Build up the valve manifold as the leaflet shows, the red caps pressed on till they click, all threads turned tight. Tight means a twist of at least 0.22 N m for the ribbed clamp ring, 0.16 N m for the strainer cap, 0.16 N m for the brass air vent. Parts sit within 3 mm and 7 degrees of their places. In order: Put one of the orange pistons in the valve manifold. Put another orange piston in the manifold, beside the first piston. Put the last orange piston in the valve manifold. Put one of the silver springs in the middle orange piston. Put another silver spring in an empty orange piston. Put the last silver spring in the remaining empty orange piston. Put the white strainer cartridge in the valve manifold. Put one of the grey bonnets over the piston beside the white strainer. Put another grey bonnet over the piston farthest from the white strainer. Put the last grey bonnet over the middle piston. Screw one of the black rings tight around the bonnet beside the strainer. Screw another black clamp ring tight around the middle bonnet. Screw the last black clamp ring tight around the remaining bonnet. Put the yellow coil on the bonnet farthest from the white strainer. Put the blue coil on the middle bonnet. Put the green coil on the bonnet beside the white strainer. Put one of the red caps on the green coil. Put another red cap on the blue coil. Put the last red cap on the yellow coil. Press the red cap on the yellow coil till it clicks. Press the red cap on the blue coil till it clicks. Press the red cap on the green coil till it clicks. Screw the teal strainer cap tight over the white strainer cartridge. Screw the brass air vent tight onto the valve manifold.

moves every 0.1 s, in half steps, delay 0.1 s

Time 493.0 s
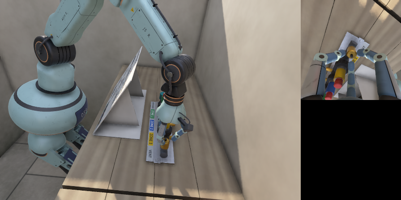C533 R523609361500600500400500500034t500475646i523513646m480513646e465496403

R500500500500412500500
R500500500500412500500
R500512500500418500500
R500532500500428500500
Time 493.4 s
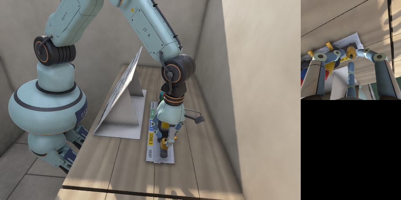C533 R523609361500600500421500438037t500474646i523513646m478514646e465496403

R500536500500450500500
R500520500500476500500
hold
hold
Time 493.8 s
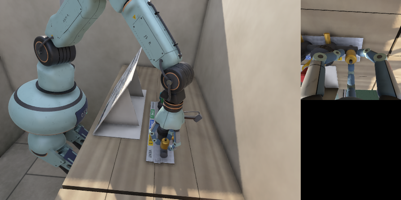C533 R523614361500600500450500413037t500474646i523513646m478514646e467498402

Rt500504500i496498500m503498500
R500500500
Ri496498500
Rt500504500i496498500m499500500
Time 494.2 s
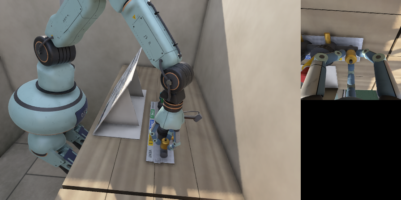C533 R523614361500600500450500413031t500477646i520512646m480513646e467498402

Rt500499500i500499500m500499500
Rt500504498i494496497m506496497
Rt500509496i487492493m514491494
Rt500516493i480488488m522487488
R500500500500504500500t500512494i483490490m519489490
R501500502500526500500t500509496i486492493m515491493
